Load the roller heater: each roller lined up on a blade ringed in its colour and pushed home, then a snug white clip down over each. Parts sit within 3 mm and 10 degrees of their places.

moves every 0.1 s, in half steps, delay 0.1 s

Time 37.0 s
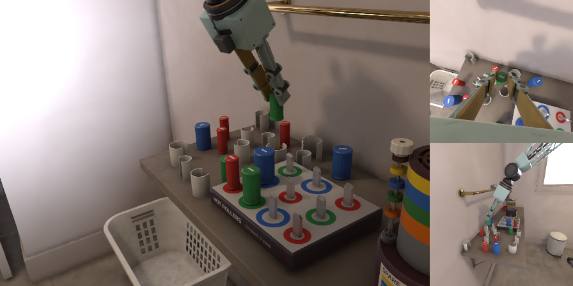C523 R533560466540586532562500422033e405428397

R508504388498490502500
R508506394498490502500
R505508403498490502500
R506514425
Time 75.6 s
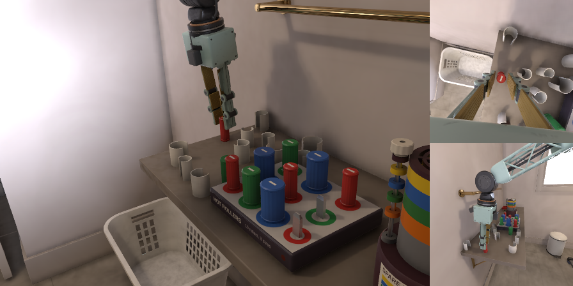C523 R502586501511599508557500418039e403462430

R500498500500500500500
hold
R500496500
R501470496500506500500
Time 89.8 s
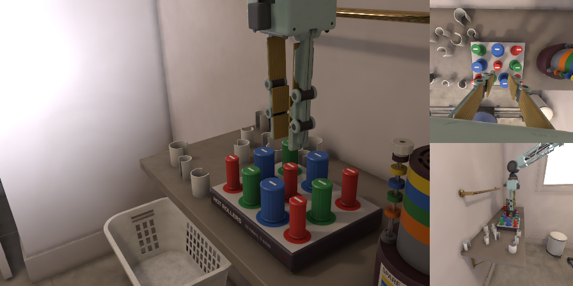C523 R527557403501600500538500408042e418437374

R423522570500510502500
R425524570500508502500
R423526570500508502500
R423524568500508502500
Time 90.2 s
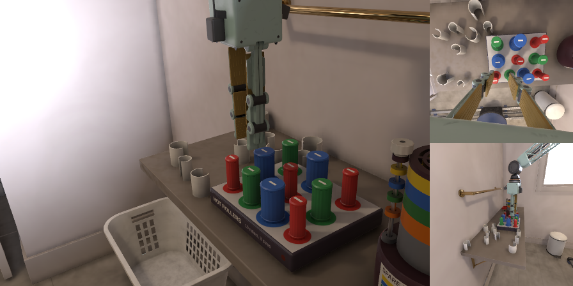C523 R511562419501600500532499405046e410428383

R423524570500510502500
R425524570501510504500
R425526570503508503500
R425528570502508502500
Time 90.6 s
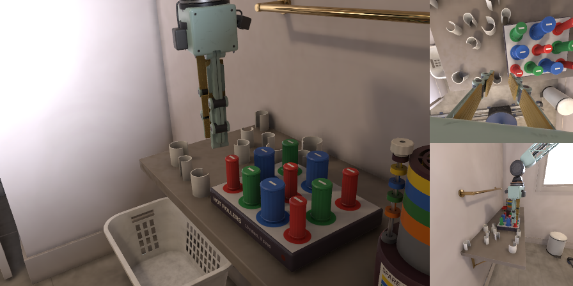C523 R495568434501600500525499403046e403422393

R426530565500508502500
R433536560500508502500
R451542546500506502500
R468540530502506502500
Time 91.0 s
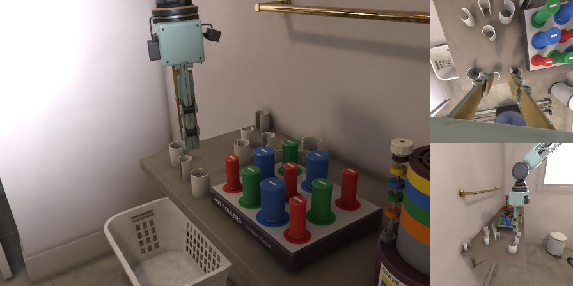C523 R481575447501600499519499402046e397420402

R485528516
R495514503
hold
R500500500500500502500
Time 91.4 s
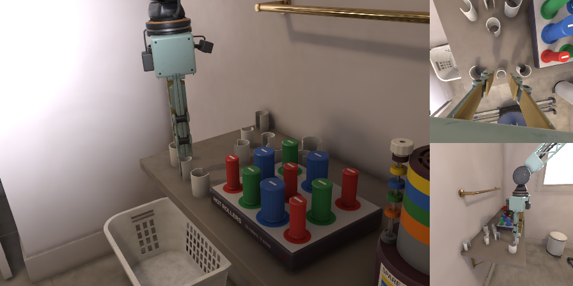C523 R478580451501600500517500402046e397422405

hold
hold
R500530500
R500558500
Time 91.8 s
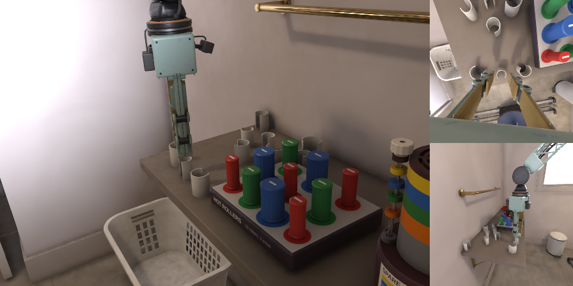C523 R478580451500600500517500402046e397422405

R500564500
R500540500
R500516500
hold
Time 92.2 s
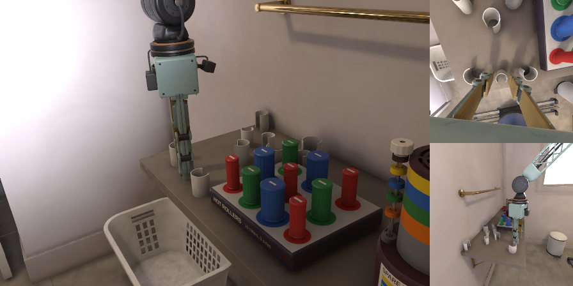C523 R478591451500600500517500402046e400429407

hold
R500498500500500500460
R500500500500500500460
R500500500500500500460
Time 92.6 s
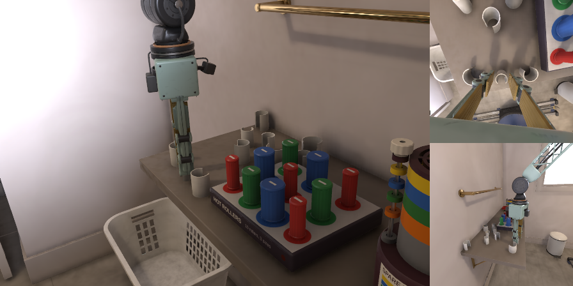C523 R478591451500600500517500402042e400429407

R500498500500500500464
R500496500
R500470500500506500500
R503440495500510500500
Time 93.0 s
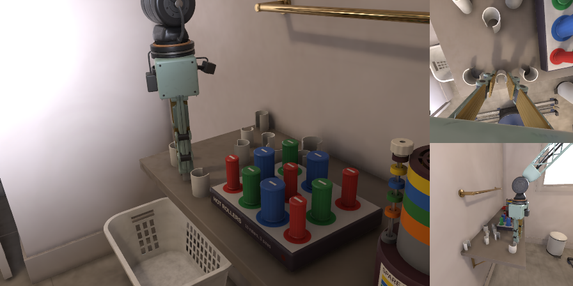C523 R478590451500600500517500401032e400429407

R513412485500516500500
R527404472500522500500
R541412452500524502500
R554428439500524502500
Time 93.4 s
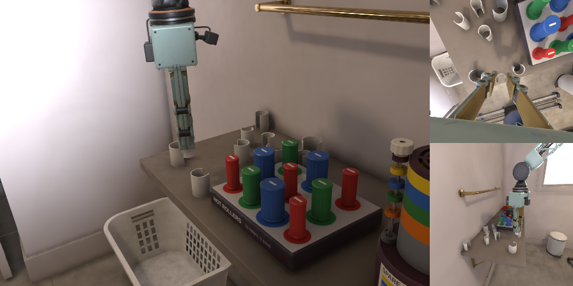C523 R482572446501600500504500400032e397420403

R566450426500526502500
R573466421498526500500
R573480421498524500500
R566488426498520498500
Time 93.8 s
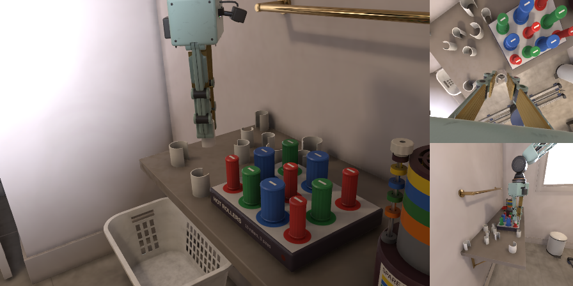C523 R495562431499600501485501401032e400417392

R551498442500516498500
R536506459500512498500
R520510479498508498500
hold
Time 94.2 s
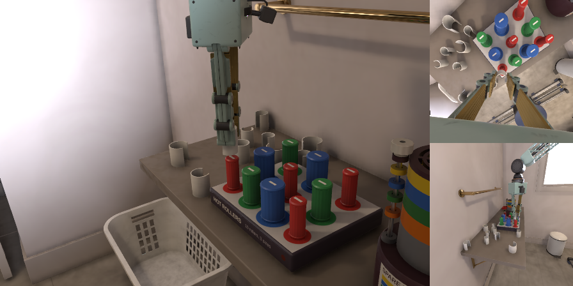C523 R504562419499600501475501403032e406421384

R500500500
hold
hold
R500506500
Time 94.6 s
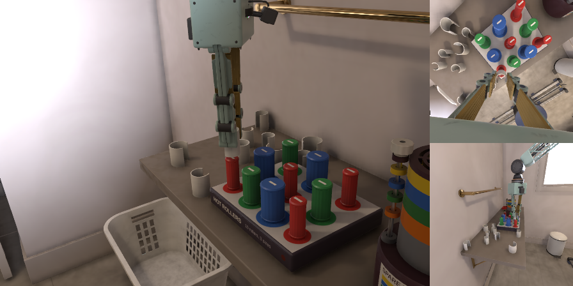C523 R505562419500600500474500403032e406422384

R500514500
R500524500
R500528500
R500538500
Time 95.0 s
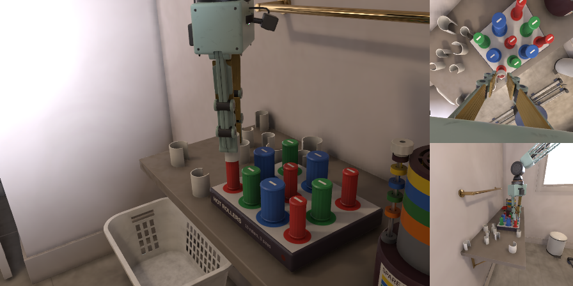C523 R505565419499600500474500403032e407423384

R498550500
R498566500
R498570498
R500566498
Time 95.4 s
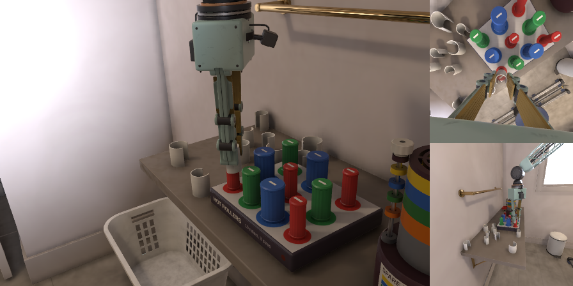C523 R505572419500600500474500403032e409427385

R498566498
R498554500
R498540500
R498528498
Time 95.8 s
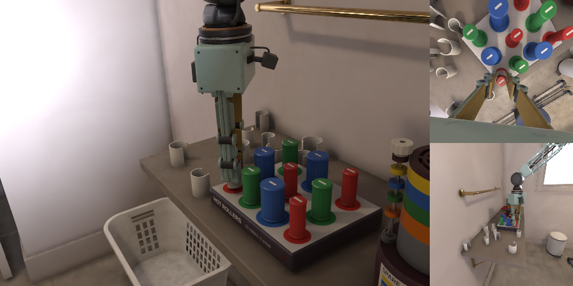C523 R505581419500600500474500403032e412432386

hold
hold
hold
R498526500
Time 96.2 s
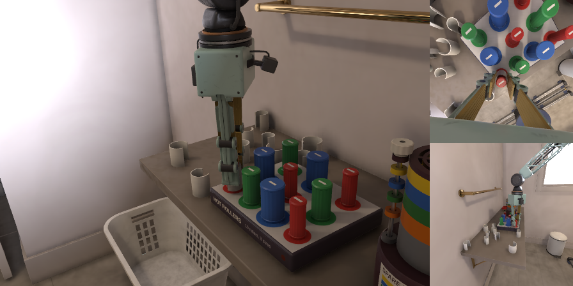C523 R505582419500600500474500403032e412432386

R498534500
R496534499
hold
hold
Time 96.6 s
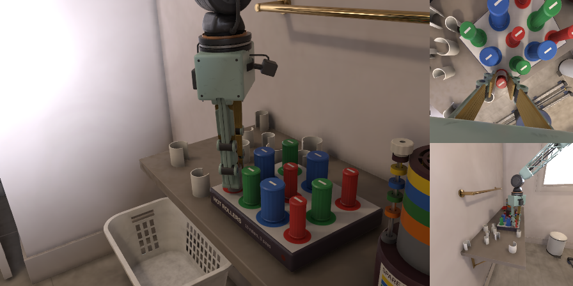C523 R505584419501600500474500403033e412433386

hold
R498512498
R498506500500500500510
R498504500500500500509
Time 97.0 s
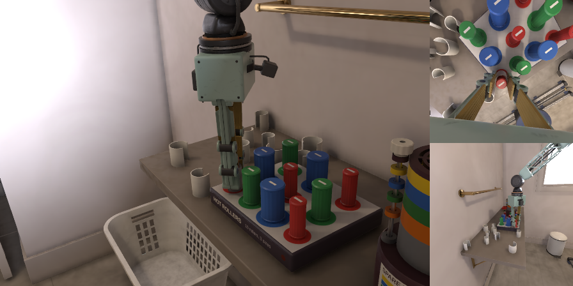C523 R505584419500600500474500403032e412433386

hold
R502498500
R502494500
R500472500
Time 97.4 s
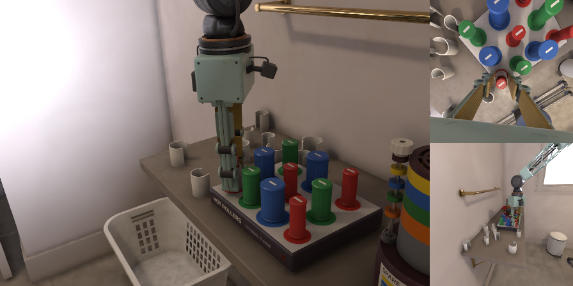C523 R505584419500600500474500403041e412433386

R498446500
R498416500
R502406502
R501398506
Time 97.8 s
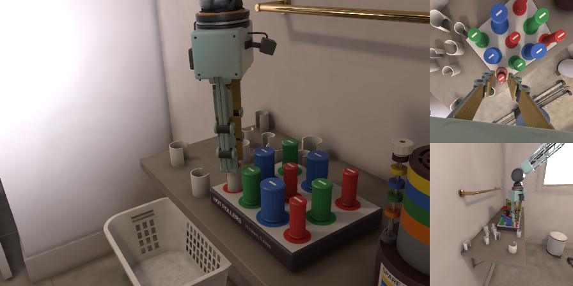C523 R505572419501600501474501403041e409427385

R501404516
R505440542
R509482570
R511526590
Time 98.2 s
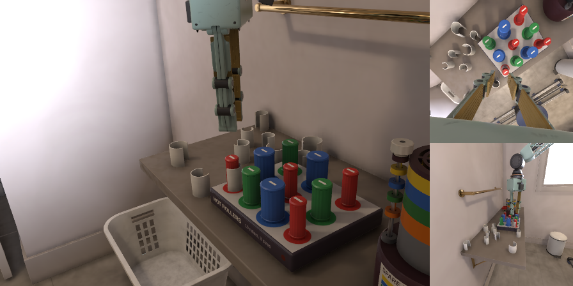C523 R505555425501600501474501403041e405420386

R511540596498500502511
R511546596500500500500
R511548596
R511546596
